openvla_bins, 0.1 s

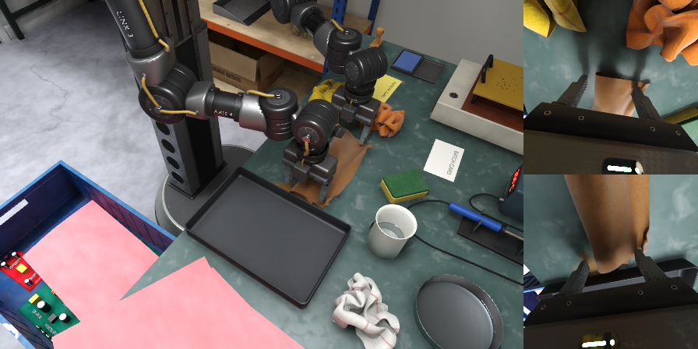R 104 30 874, 0 61 79, 82 45 -35, 81. L 230 -113 986, 0 61 79, 82 45 -35, 79. Base. Camera 741, 0 -61 -79

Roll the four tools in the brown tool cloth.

128 130 130 128 128 128 189 128 130 130 128 128 128 184 128 128 128
